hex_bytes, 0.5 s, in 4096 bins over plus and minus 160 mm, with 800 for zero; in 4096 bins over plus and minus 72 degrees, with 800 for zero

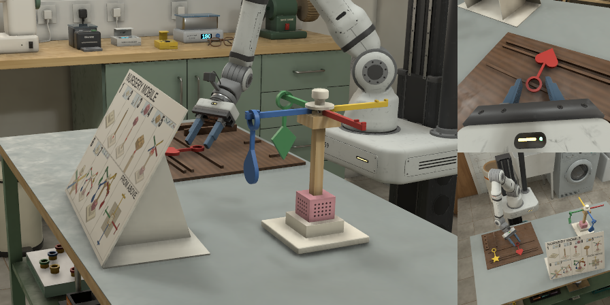R -70 500 1876, -43 64 -63, -82 0 57, 49. Base. Camera 1338, 0 27 96, 100 -1 0

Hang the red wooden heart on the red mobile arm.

7EA80184080C8007F6C69800800800
